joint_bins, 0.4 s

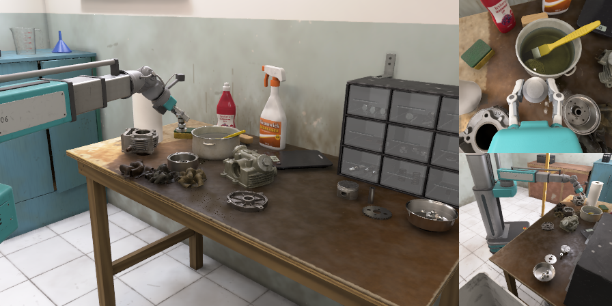R joints 19 103 100 -28 -52 -139, 786 -331 144, 46 -55 -70, -77 -64 0, 35. Torso joints 522. Camera -576 -578 483, 95 6 -32, 7 -100 1

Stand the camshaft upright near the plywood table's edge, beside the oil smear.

138 119 119 130 130 125 0 128
